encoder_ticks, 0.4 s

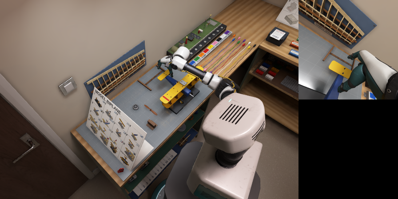R joints 10 58 89 50 -64 18, 474 -563 1018, 0 6 -100, 96 -29 -2, 96, tips 15 -12 123, 23 101 126, 6 106 125, -10 40 66, -22 39 60. Torso joints 449. Base. Camera 66 293 2071, 31 -48 -82, -87 -49 -4
2165,2707,3056,2621,1319,2250,96,15,-12,123,23,101,126,6,106,125,-10,40,66,-22,39,60,449,0,0,2048

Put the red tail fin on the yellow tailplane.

2227,2725,3099,2596,1204,2356,66,15,10,125,24,89,126,6,86,126,-10,40,66,-21,39,60,449,0,0,2048
